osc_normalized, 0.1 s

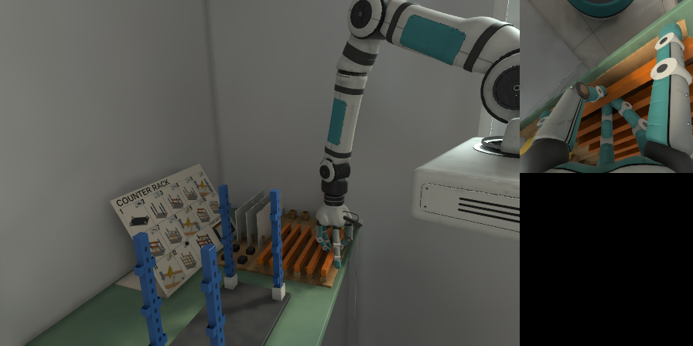R 494 -93 864, 1 0 -100, 93 36 1, 10, tips 0 -13 146, 102 -33 138, 7 11 146, -7 11 146, -101 -33 139. Base. Camera -13 699 1368, 69 -67 -26, -71 -71 -5

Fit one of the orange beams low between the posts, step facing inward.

[-0.001, -0.002, 0.020, 0.000, 0.000, 0.000, 1.00, 0.000, 0.000, 0.000, 0.000, 0.000, 0.000, 0.000, 0.000, 0.000, -0.008, -0.001, -0.001, 0.015, 0.004, 0.008, 0.000, 0.000, 0.000]
